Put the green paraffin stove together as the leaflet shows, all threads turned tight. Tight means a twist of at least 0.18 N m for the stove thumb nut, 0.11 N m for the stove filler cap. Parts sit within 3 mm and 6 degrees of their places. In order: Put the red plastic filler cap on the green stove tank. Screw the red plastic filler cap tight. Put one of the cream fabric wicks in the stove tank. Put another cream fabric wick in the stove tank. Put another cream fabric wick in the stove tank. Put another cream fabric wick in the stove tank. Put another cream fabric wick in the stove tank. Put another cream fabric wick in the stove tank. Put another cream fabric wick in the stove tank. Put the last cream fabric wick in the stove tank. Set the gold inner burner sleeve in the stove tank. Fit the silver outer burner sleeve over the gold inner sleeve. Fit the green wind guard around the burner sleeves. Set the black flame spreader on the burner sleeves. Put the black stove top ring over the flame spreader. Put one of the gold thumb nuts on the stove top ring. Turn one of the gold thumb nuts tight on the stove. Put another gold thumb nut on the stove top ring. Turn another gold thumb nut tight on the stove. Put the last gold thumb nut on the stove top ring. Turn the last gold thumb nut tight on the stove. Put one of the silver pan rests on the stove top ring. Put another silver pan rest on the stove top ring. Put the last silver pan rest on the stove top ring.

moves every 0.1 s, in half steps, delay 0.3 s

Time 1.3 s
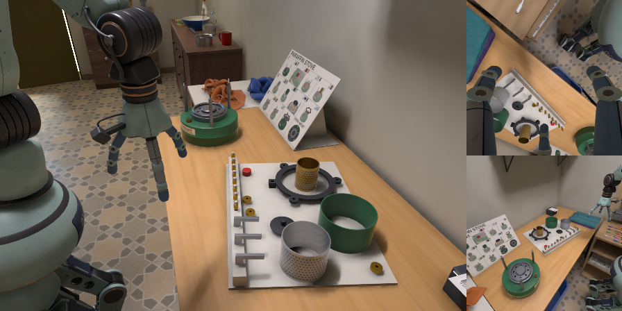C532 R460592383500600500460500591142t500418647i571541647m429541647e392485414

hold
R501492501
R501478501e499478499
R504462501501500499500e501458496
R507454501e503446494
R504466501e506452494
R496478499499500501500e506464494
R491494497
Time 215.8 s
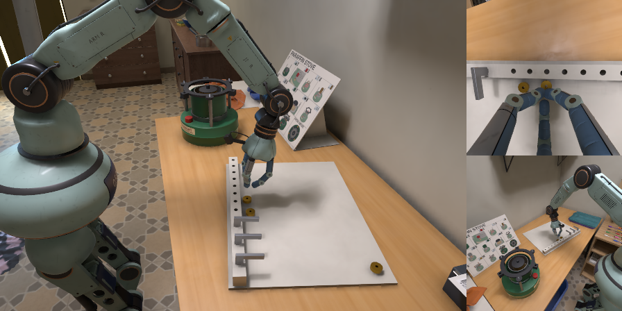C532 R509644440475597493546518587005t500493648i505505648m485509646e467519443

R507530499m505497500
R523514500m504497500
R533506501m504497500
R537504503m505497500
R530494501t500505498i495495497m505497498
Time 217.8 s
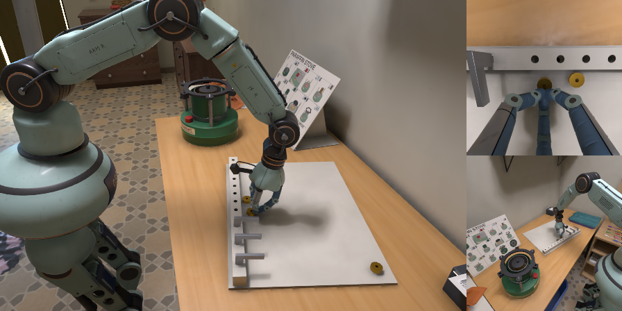C532 R516654426477597499547512587000t500494646i504505647m493503646e472529434

R500468500m534482467
Rt500530478i466477464
Rt500528479i467479466m533483469
Rt500522484i473482474m527486477
R500500500t500516489i480486483m520490485
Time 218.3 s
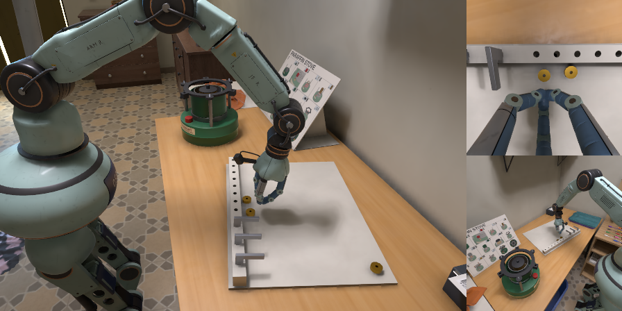C532 R518646426478598499547511587000t500495646i503505646m493503645e469524434

R497500500500500503500t500510494i487491491m513494492
R489504500501500507500t500503497i495496496m504499497
R479510499500500511500t500501498i498498498m502500499
R470514499499500518500m502500499
R469520500499500518500i497498498
R475528500499500513500
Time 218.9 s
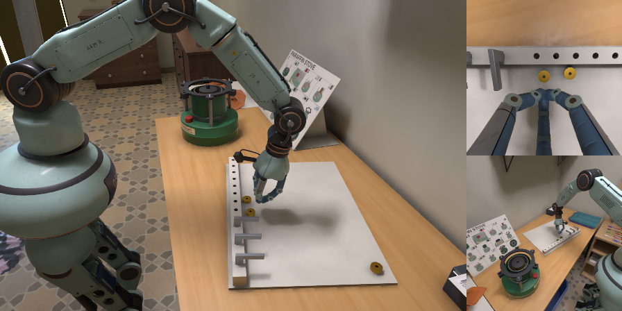C532 R516646426475597500547512587000t500494646i504505647m492503646e470525434

R486530500500500508500t500503499
R494526500t500499501i501500501m500501501
R499520499
hold
R503506500t500501500i499500500m500501501
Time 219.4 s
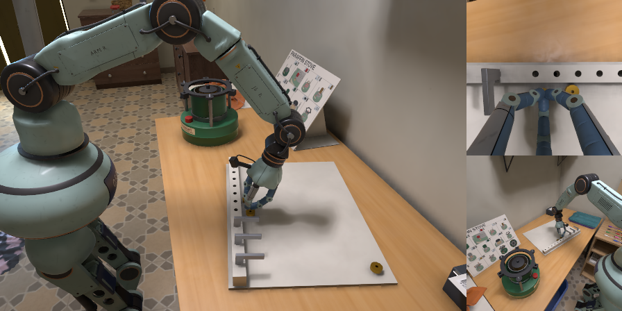C532 R509653426463593499545519587000t500493646i505505647m491504646e473532434

R510504501m501501501
R517504500t500500499
R523504500t500501498i495500497m500501499
R524504501t500502498i493500497m500501499
R523504503
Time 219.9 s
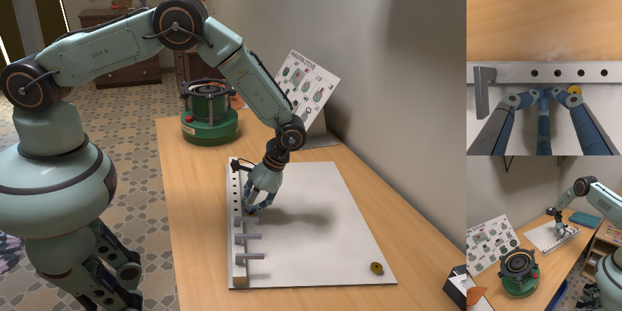C532 R510654426462593500545519587000t500491647i507505648m493503646e473533434

R517502500m501500500
R511502500m501500500
hold
Ri494499497
hold
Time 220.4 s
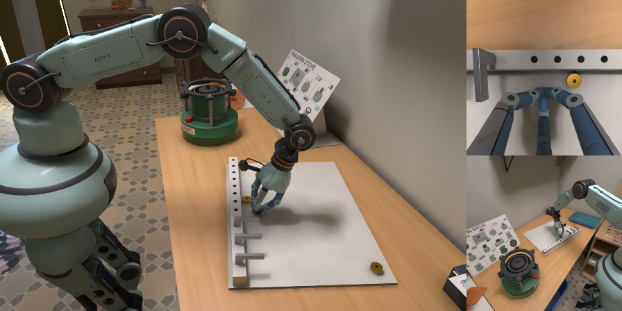C532 R516654427462593499545519587000t500492646i506505647m493503645e475538434

R500496500t500502499
R500476500
R492464514499500501500m502500499
R475474545499500504500i495499498
R464494565499500507500
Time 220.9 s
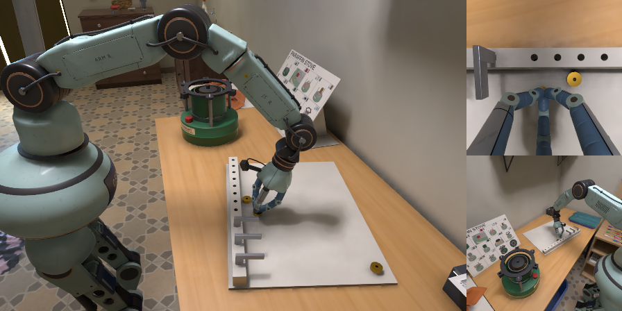C532 R516653427462593499545519587000t500492646i505505647m492503645e474536434

R467512560500500508500m503499499
R476524541
R489528520
R496524504
hold
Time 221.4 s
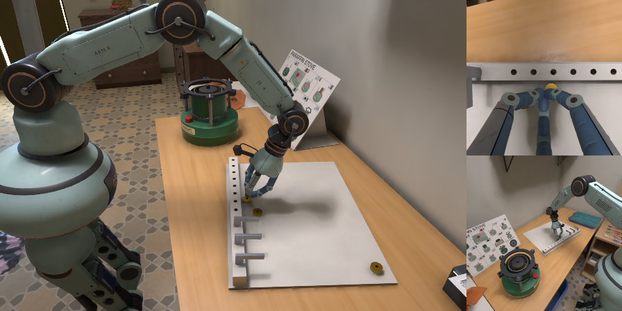C532 R510650438459591499544521587000t500492645i505505647m492504645e473532441

R504504499t500502499
R513504498
R521502498
R525502500
R525502500
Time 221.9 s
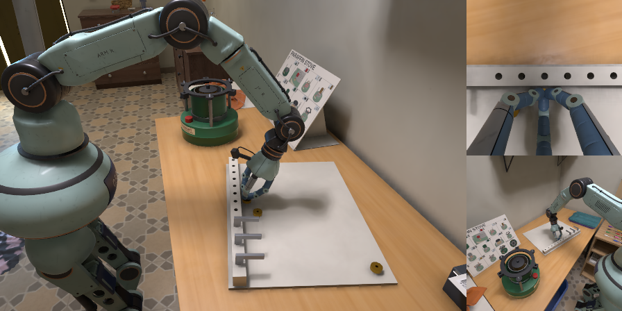C532 R509654440458591499544521587000t500492646i506505647m493503645e474536442

R524502501
R520496500
R511480500
R504464499
R500460500
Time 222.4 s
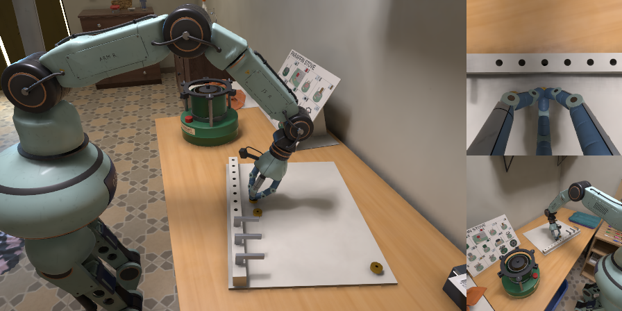C532 R515654441458591499544521587000t500492646i506505647m493503645e476540442

R500468500
R500482500
hold
hold
R500498500500498494500
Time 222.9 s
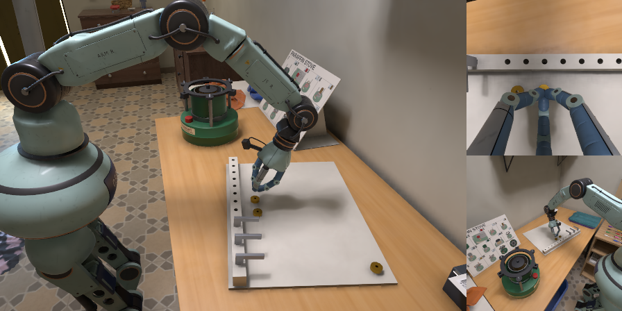C532 R516646441458591499544521587000t500492645i505505647m492503646e474535442

R497496500501496487500t500498500i499501499m500501500
R496494499504492479500t500489501i508506500m492506501
R493494499504492473500t500482501i516510500m486509501
R493492499504490470500t500484501i516509501m486509501
R494492500504490470500i512506500
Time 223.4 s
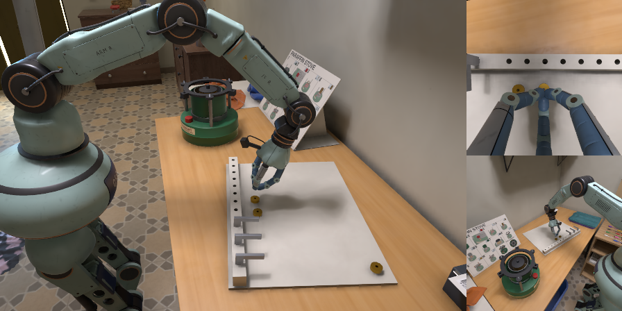C532 R515645441464593499543518589002t500491646i505506647m492504646e471528442

R494492500504490470500i506502500
R494494500501492473500
R494496500501494479500i501499500
R497498500501496484500
R499498499
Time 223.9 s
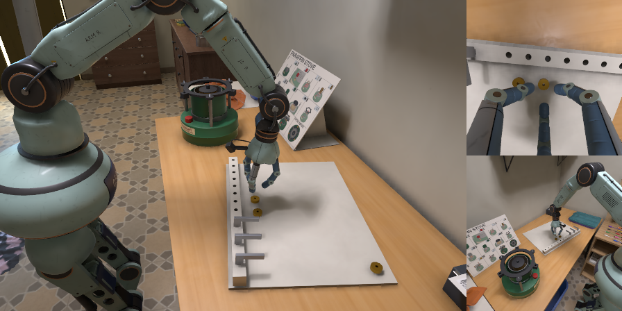C532 R515644440488599500538505592037t500473647i522515647m477513647e465516442

Rt500501500i500499500
hold
Ri500499500m501500500
R500502500
R501516501
R503534500
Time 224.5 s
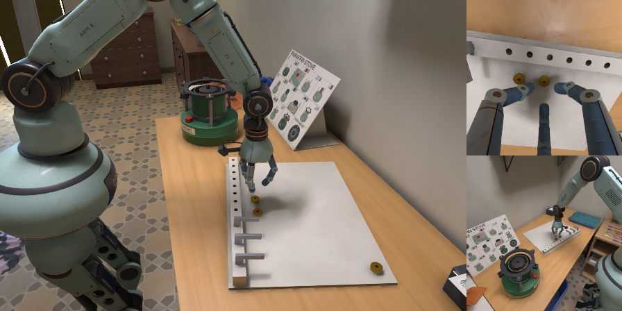C532 R514643440500600500536500593037t500474647i523514647m477514647e461511442

R501548499
R501552499
R500546500
R499534501
R500518500
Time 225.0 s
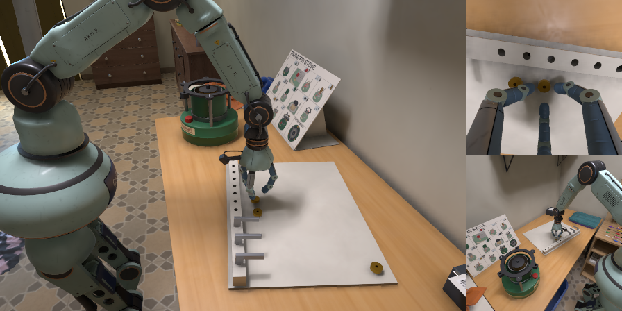C532 R515652440500600500536500593036t500474647i523513647m478513647e466517442

hold
hold
Rt500505500i495497500m504497500
hold
Rt500505500m505497500
Rt500503499i496498498m504497498
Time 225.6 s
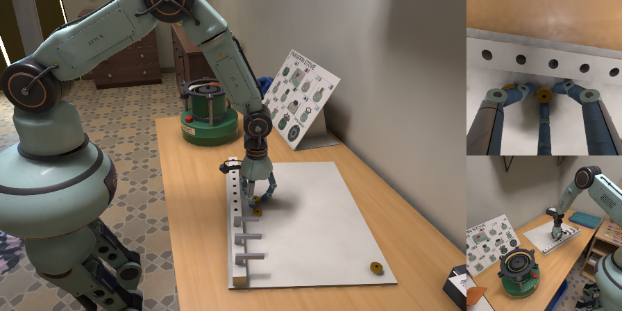C532 R514657440500600500536500593036t500474647i523513647m478513647e468521442

Rt500512495i485491492m515491492
Rt500519491i477487486m523487486
Rt500520490i476486485m524486485
Rt500520490i476486485m524486485
Rt500519490i476487486m522486486
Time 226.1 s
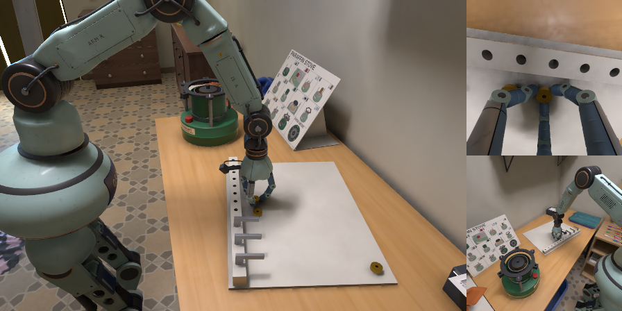C532 R514657440500600500536500593021t500481646i516509645m484509645e468521442

Rt500518491i477488487m521487487
R500496500t500517491i478489487m520488487
R500476500t500516492i479489488m519488489
R499452504500498500500i481489488m518489489
R496430521500488500500t500515493i481490489m518489490
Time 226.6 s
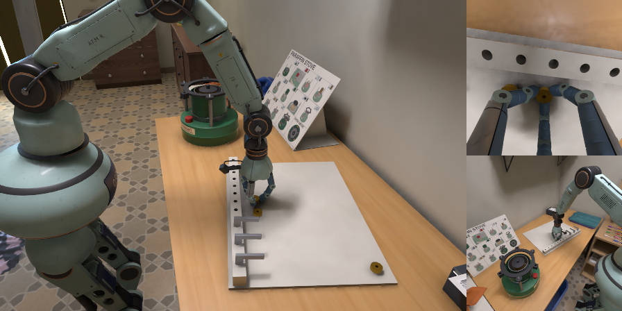C532 R514657440500600500536500593020t500482646i516509646m485509645e468521442

R492422542500476500500i482490490m517490490
R488430569500460500500t500514493
R484444591500448503500
R484454602499444501500
R484458602500444500500i483491491m516490491
